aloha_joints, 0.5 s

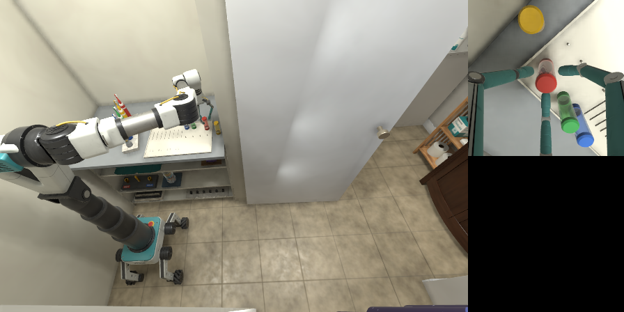R joints 75 67 -92 86 84 -74 -89, 553 -523 92, 0 -1 -100, -34 94 0, 43, tips 0 -28 199, 25 14 199, -24 14 199. Torso joints 486. Base. Camera -407 -776 998, 59 6 -81, -2 -100 -9
[1.310, 1.161, -1.601, 1.505, 1.470, -1.296, -1.553, 0.25, 0.000, -0.028, 0.199, 0.025, 0.014, 0.199, -0.024, 0.014, 0.199, 0.486, 0.000, 0.000, 0.000]

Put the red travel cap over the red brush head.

[1.310, 1.162, -1.601, 1.508, 1.470, -1.296, -1.551, 0.07, 0.000, -0.008, 0.195, 0.003, 0.002, 0.194, -0.003, 0.002, 0.194, 0.486, 0.000, 0.000, 0.000]
